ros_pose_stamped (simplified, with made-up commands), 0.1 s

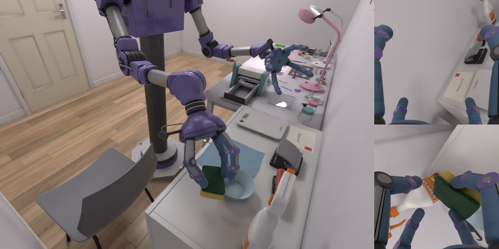R 898 -431 951, 70 -28 -66, -2 91 -41, 80, tips 0 -50 179, 50 0 178, 0 50 178, -50 0 178. L 782 228 1046, 83 -55 -7, -53 -83 17, 195, tips 0 110 179, 110 0 179, 0 -110 179, -110 0 179. Camera 1094 -735 1388, -57 56 -60, 68 73 4
right_pose: {position: {x: 0.8980, y: -0.4314, z: 0.9506}, orientation: {x: -0.088, y: 0.906, z: -0.189, w: 0.369}}
right_gripper: {position: 0.0802}
right_thumb: {thumb_x: 0.0000, thumb_y: -0.0500, thumb_z: 0.1788}
right_index: {index_x: 0.0497, index_y: -0.0001, index_z: 0.1781}
right_middle: {middle_x: -0.0001, middle_y: 0.0498, middle_z: 0.1782}
right_ring: {ring_x: -0.0499, ring_y: 0.0000, ring_z: 0.1783}
left_pose: {position: {x: 0.7819, y: 0.2282, z: 1.0459}, orientation: {x: 0.716, y: -0.150, z: 0.634, w: 0.251}}
left_gripper: {position: 0.1954}
left_thumb: {thumb_x: 0.0000, thumb_y: 0.1098, thumb_z: 0.1788}
left_index: {index_x: 0.1099, index_y: 0.0000, index_z: 0.1788}
left_middle: {middle_x: 0.0000, middle_y: -0.1099, middle_z: 0.1788}
left_ring: {ring_x: -0.1099, ring_y: 0.0000, ring_z: 0.1788}

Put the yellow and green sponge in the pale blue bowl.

right_pose: {position: {x: 0.9132, y: -0.3818, z: 0.9494}, orientation: {x: -0.124, y: 0.924, z: -0.118, w: 0.341}}
right_gripper: {position: 0.0767}
right_thumb: {thumb_x: 0.0000, thumb_y: -0.0504, thumb_z: 0.1785}
right_index: {index_x: 0.0467, index_y: 0.0029, index_z: 0.1781}
right_middle: {middle_x: 0.0015, middle_y: 0.0466, middle_z: 0.1773}
right_ring: {ring_x: -0.0502, ring_y: 0.0000, ring_z: 0.1784}
left_pose: {position: {x: 0.7819, y: 0.2281, z: 1.0458}, orientation: {x: 0.716, y: -0.150, z: 0.634, w: 0.251}}
